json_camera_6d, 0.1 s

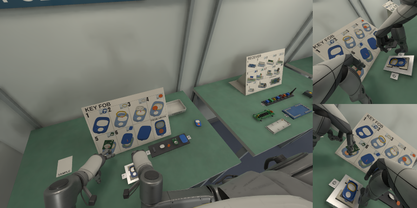R -93 297 654, -12 54 83, -34 -81 48, 13, tips 16 30 123, 18 72 124, 7 47 80, -11 44 71. L -240 303 628, 5 54 84, -24 82 -51, 104, tips 9 10 133, 26 -112 135, 6 -113 135, -10 -43 72. Base. Camera 1522, 0 -70 -72
{"right": {"position": [-0.093, 0.297, 0.654], "rotation": [-0.933, 0.226, -0.280, -0.340, -0.809, 0.480], "gripper": 0.013, "thumb": [0.016, 0.030, 0.123], "index": [0.018, 0.072, 0.124], "middle": [0.007, 0.047, 0.080], "ring": [-0.011, 0.044, 0.071]}, "left": {"position": [-0.240, 0.303, 0.628], "rotation": [0.969, 0.178, -0.172, -0.242, 0.823, -0.514], "gripper": 0.104, "thumb": [0.009, 0.010, 0.133], "index": [0.026, -0.112, 0.135], "middle": [0.006, -0.113, 0.135], "ring": [-0.010, -0.043, 0.072]}, "base": [0.000, 0.000, 0.000]}

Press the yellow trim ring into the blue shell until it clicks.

{"right": {"position": [-0.049, 0.264, 0.673], "rotation": [-0.932, 0.220, -0.288, -0.332, -0.836, 0.437], "gripper": 0.013, "thumb": [0.016, 0.030, 0.123], "index": [0.018, 0.072, 0.124], "middle": [0.007, 0.047, 0.079], "ring": [-0.011, 0.043, 0.071]}, "left": {"position": [-0.239, 0.303, 0.628], "rotation": [0.969, 0.179, -0.171, -0.242, 0.822, -0.515], "gripper": 0.104, "thumb": [0.009, 0.010, 0.133], "index": [0.026, -0.112, 0.135], "middle": [0.006, -0.113, 0.135], "ring": [-0.010, -0.043, 0.071]}, "base": [0.000, 0.000, 0.000]}
